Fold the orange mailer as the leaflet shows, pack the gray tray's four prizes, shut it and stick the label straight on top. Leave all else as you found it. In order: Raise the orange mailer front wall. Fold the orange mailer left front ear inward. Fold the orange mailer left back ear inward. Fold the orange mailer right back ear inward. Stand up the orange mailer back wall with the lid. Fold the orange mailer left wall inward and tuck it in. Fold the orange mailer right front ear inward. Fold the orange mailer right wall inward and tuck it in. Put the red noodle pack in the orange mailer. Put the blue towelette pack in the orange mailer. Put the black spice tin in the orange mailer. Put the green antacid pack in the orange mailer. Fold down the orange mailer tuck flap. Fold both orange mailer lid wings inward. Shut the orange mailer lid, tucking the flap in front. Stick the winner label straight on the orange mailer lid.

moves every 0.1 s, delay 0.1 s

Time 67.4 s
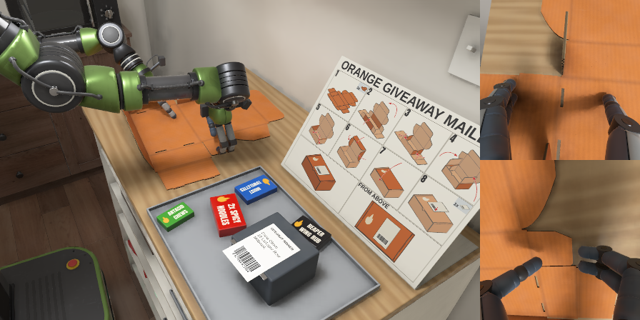C538 R486653460497600508542508410048t500467630i512532631m488532631e416581410 L442653516543587525542506409126t500575645i512426647m488426647e327598494

Lt500499501
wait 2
L499504500
L499507500
L499510500
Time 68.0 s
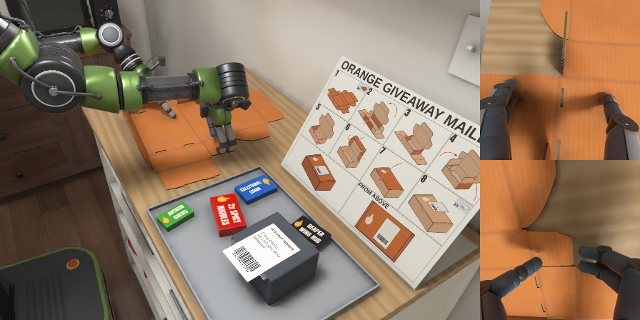C538 R486653460497600508542508410048t500467630i512532631m488532631e416581410 L442653516543587525542505409126t500575646i512426647m488426647e327598494

L499513499t500499500
L499515499
L499517499t500499500
R501501500 L499519499
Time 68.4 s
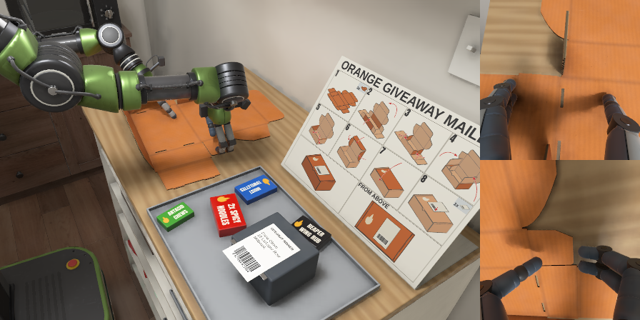C538 R485653460497600508542508410048t500467630i512532631m488532631e416581410 L442653516545586524542504409126t500575646i512426647m488425646e327598494

L498520500
L498520500m500502501
hold
Lm500503501
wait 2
